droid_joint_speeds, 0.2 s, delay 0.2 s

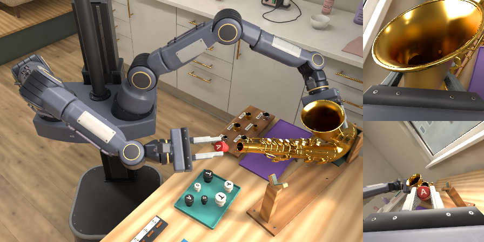R joints -33 79 21 50 77 41 91, 473 425 298, -9 100 2, 84 9 -54, 28. L joints 81 36 -2 56 55 59 35, 299 816 201, 75 19 -63, -31 -74 -59, 85. Torso joints 523. Camera 1093 316 927, -76 2 -65, 2 100 0

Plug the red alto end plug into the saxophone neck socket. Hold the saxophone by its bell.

[0.03, 0.18, 0.30, -0.06, 0.36, -0.06, -0.55, 1.00, 0.00, 0.00, 0.00, 0.00, 0.00, 0.00, 0.00, 0.31, 0.000]
